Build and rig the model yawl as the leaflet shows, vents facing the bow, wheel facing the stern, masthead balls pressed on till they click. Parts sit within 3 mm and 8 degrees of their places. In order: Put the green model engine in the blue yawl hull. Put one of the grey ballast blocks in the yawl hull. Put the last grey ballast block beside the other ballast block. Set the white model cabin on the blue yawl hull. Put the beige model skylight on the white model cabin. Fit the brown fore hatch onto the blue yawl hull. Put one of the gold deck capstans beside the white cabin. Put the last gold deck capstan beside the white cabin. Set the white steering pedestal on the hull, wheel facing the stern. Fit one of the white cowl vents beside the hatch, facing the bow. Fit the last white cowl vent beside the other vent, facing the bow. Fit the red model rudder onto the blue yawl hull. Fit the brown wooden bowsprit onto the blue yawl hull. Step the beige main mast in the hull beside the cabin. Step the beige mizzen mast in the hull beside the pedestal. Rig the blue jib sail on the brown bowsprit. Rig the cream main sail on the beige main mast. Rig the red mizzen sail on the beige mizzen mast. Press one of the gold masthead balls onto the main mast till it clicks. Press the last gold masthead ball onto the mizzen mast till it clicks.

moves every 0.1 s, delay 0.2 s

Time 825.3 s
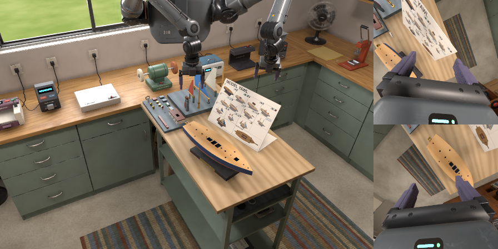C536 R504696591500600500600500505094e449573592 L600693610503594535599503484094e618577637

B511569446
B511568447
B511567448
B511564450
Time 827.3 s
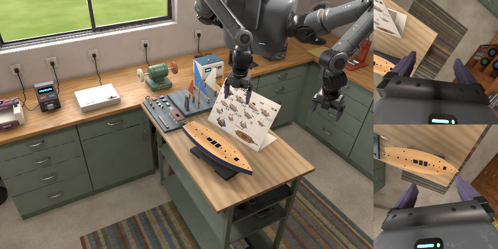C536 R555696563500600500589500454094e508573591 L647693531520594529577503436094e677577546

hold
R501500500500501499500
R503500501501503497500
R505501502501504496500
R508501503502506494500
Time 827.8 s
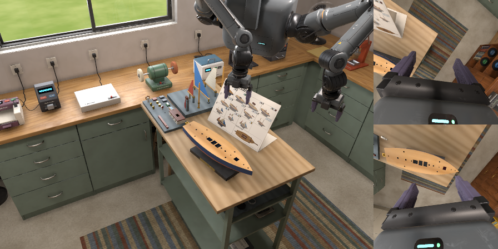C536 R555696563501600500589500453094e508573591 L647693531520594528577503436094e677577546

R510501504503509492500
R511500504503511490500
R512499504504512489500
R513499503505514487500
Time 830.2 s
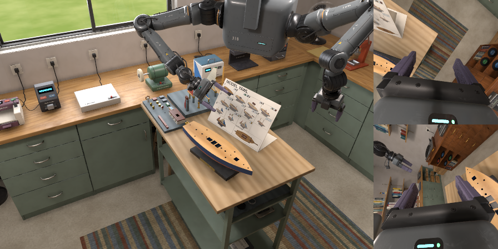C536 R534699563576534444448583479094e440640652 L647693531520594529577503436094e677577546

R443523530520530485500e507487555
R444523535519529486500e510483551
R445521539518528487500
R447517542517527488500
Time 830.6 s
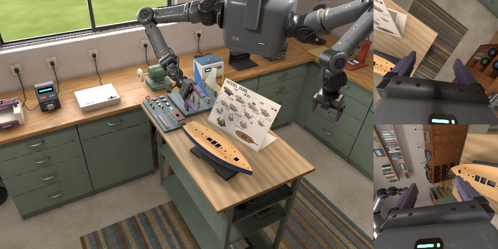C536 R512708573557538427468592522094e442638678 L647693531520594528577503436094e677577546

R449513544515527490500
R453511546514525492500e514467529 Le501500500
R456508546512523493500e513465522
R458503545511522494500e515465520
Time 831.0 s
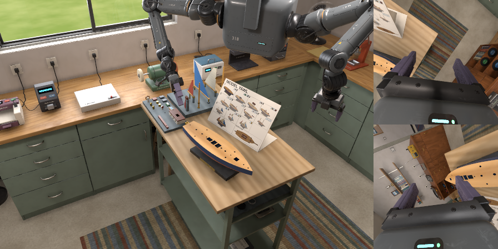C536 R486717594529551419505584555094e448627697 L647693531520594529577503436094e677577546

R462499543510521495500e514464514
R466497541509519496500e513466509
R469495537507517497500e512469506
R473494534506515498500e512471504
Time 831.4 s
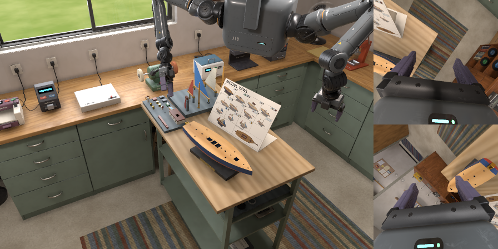C536 R468718614508563423532572561094e454610706 L647693531520594529577503436094e677577546

R476492530505513499500e510473500
R479491526505512499500e510477499
R482492523504510500500e508479498
R486493519503508500500e507483498
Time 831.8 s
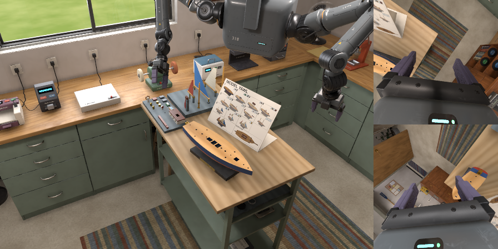C536 R456714629493569428548565558094e459597707 L647693531520594529577503436094e677577546

R489493515502507500500e506486498
R491494511502505500500e504489497
R494496507501503500500e502492498
R497499504501502500500
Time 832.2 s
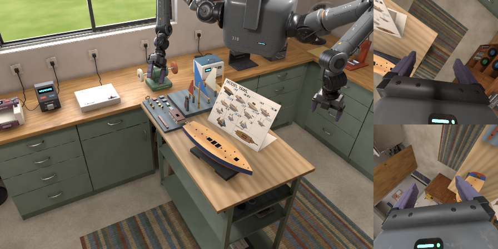C536 R451711637484572433555563555094e463589706 L647693531520594529577503436094e677577546

R499500502
hold
hold
R500501500500500500460
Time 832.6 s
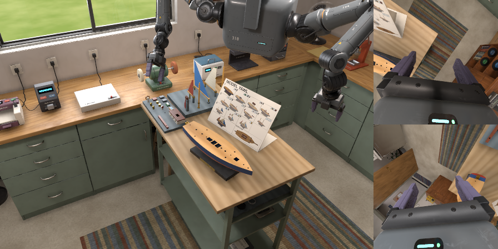C536 R449710639483573434556562554094e463587706 L647693531520594528577503436094e677577546

R501505504500500500460
R502511510500500500460
R503521520503502498500
R504532528506504497460
R505539533508505496467
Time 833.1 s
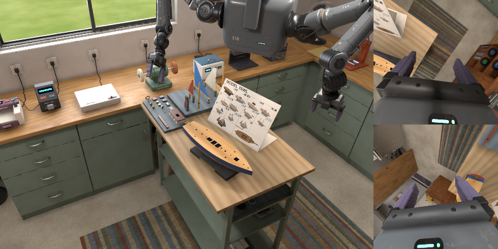C536 R450713641483573434556562554086e462589706 L647693531520594528577503436094e677577546

R505542535509505496500
R505543537510505496500
R506543537510506495500
R506543538511507495500
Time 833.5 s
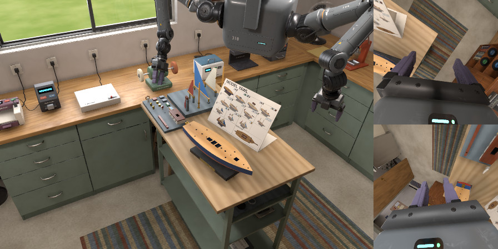C536 R452729654483581444564552557038e457598705 L647693531520594528577503436094e677577546

R507542538512507495500
R507538537513507494500
R506534534513507494500
R506531532514508494500
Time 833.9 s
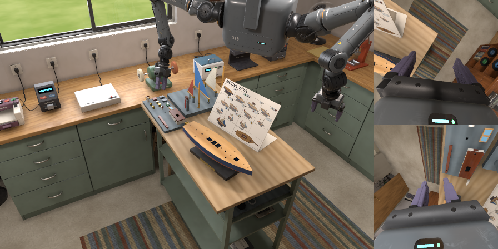C536 R454746669485589457572540557038e452611702 L647693531520594528577503436094e677577546

R507529531514508493500
R507528530514508493500
R507530530513507494500
R507533530512507494500
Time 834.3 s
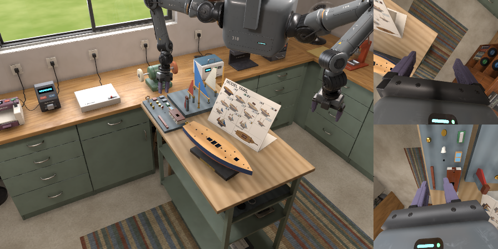C536 R458762686491597479582519554038e450620700 L647693531520594528577503436094e677577546

R507536531511506495500
R505537528507503497500
R505536526
R503526519
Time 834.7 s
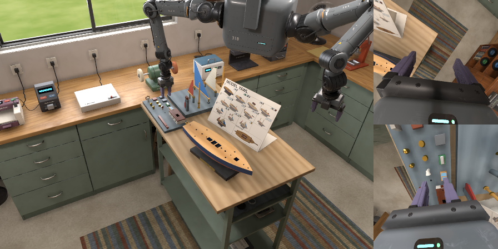C536 R460775697498600496588503547038e448633697 L647693531520594528577503436094e677577546

R502516510
R500507504
hold
hold
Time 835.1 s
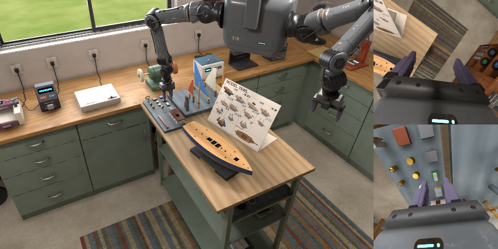C536 R462789707500600500589500546038e450646695 L647693531520594528577503436094e677577546

hold
hold
R499505500
R499512500
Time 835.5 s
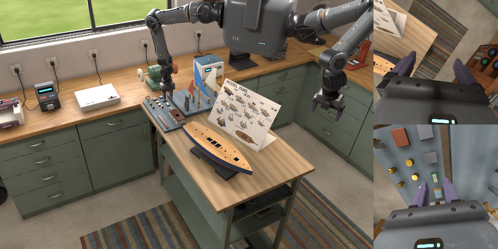C536 R463789708500600500589500546038e450646695 L647693531520594528577503436094e677577546

R500519499
R499522500
R500519500e504519492
R500512500
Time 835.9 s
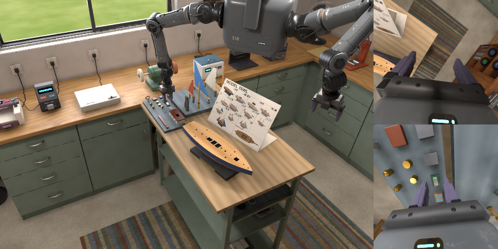C536 R462796708500600500589500546038e451651693 L647693531520594528577503436094e677577546

R499506500
hold
hold
R500499499500500500462
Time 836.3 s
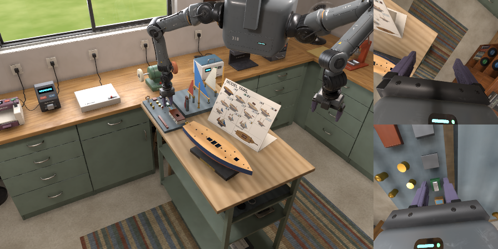C536 R462800708500600500589500546038e452657691 L647693531520594528577503436094e677577546

hold
R500500500
hold
hold
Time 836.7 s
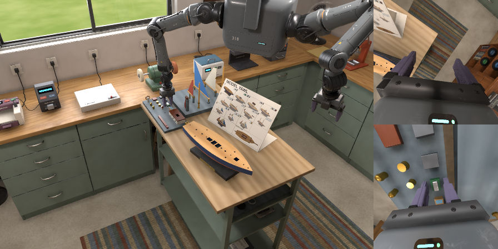C536 R462800708500600500589500546034e452657691 L647693531520594528577503436094e677577546

hold
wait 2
R500494500
R500486500
R499476500
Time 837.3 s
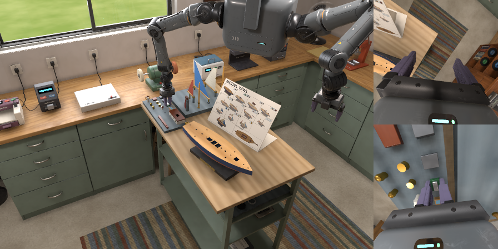C536 R462800708500600500589500546021e452657691 L647693531520594528577503436094e677577546

R501470497
R509473481
R519481463499499500500
R524485453500497500500
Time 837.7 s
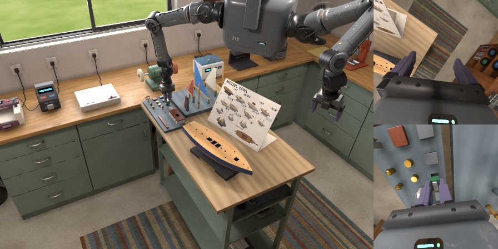C536 R462792708500600500589500546021e450647694 L647693531520594529577503436094e677577546

R524485454500497500500
R524485454500497500500
R524485454500497500500
R524484454500497500500
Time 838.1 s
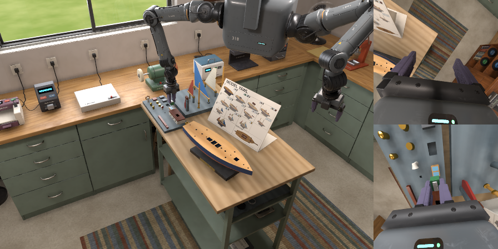C536 R471783689500600500587500549021e448640694 L647693531520594528577503436094e677577546

R524483454
R524483455500498499500
R524482455500497500500
R524483455500497500500
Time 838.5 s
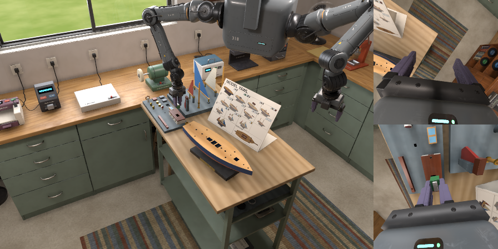C536 R482775669499600500585501552021e447640692 L647693531520594528577503436094e677577546

R525484454500497500500e496518476
R525486454500497500500
R525488454500497500500
R526490454500497500500
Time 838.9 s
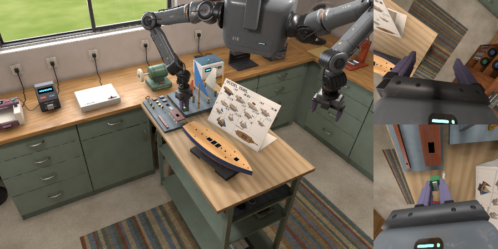C536 R491769651500600500583500556021e446646685 L647693531520594528577503436094e677577546

R526492453500497500500
R526495453501497500500
R525497453501497500500e513528442
R526499453500497500500
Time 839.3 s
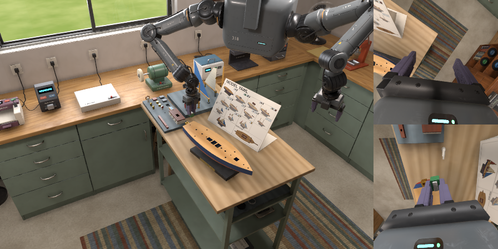C536 R504763627500600499580501560021e446659667 L647693531520594528577503436094e677577546

R526500453500498500500
R526502453
R526504453e526513450
R524505456e524503449
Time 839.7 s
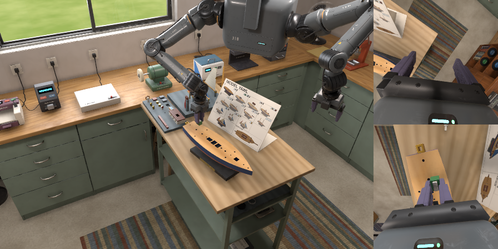C536 R513762609500600499578500563021e453671643 L647693531520594528577503436094e677577546

R521506461e522500457
R514505472
R509504484
R504503494
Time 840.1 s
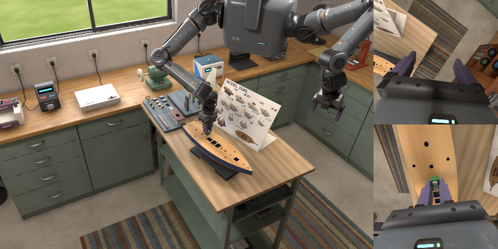C536 R525765587500600500577500563021e464674622 L647693531520594528577503436094e677577546

hold
hold
hold
hold
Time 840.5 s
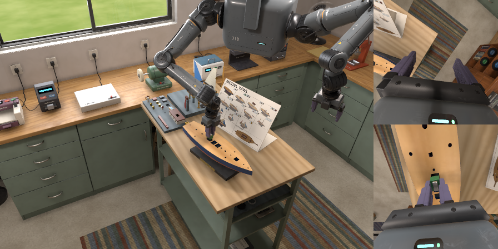C536 R528766583500600500577500563021e467675619 L647693531520594528577503436094e677577546

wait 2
R500503500
R500506500
R500507500
R499508500
R500507500
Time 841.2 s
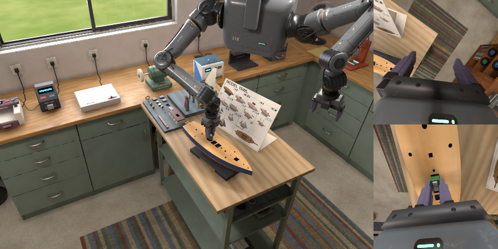C536 R527767583500600500577500563021e467675619 L647693531520594528577503436094e677577546

R500506500
hold
hold
hold
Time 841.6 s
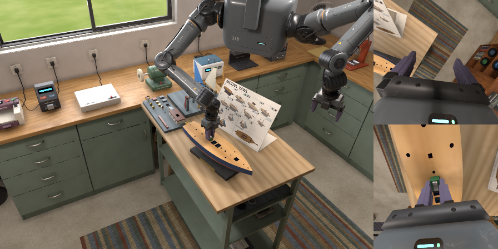C536 R527770583500600499577500563021e468676620 L647693531520594528577503436094e677577546

R500502500
R500504500
R500504499
R500504499500500500517
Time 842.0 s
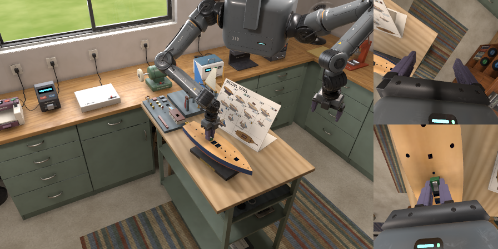C536 R527771583500600500577500563021e468676620 L647693531520594528577503436094e677577546

hold
R500501500
hold
hold
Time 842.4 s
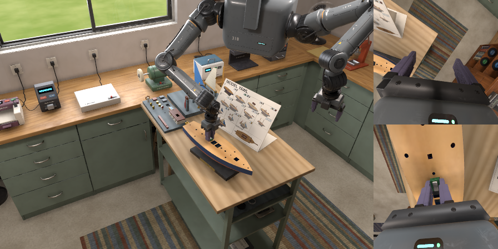C536 R527772583500600500577500563028e468677620 L647693531520594528577503436094e677577546

hold
R500499500
R500494500
R499488501
R495484507
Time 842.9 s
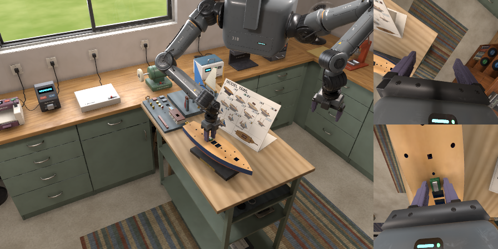C536 R527773583500600500577500563038e468677620 L647693531520594528577503436094e677577546

R490484517500500500506
R482490529500501500500
R476497540
R473501546501502500500e474488541
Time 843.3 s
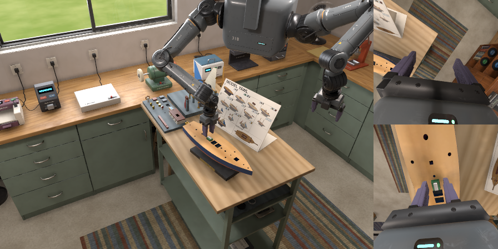C536 R525766586500600499577500563038e464675622 L647693531520594528577503436094e677577546

R473502546501503500500e475485543
R473502544500503500500e477483547
R474502546500502500500
R474502545500502500500
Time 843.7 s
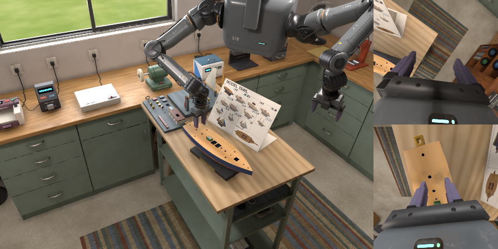C536 R513766607500600500580500560044e453669640 L647693531520594528577503436094e677577546

R474503545500502500500
R473504545500502500500
R473505546500502500500
R474506545499503500500
